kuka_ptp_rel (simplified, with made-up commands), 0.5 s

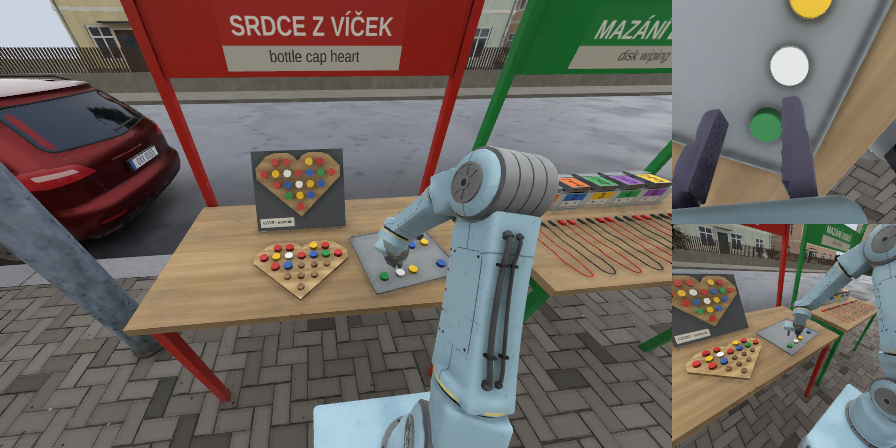R joints 22 30 22 121 -67 35 -92, 524 -90 72, 21 -27 -94, -76 -65 1, 41. Torso joints 508. Base. Camera 26 176 658, 78 -8 -62, -10 -100 0

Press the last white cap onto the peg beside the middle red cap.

PTP_REL {A1 2.30, A2 1.58, A3 -1.54, A4 0.71, A5 -3.23, A6 -3.14, A7 2.20}
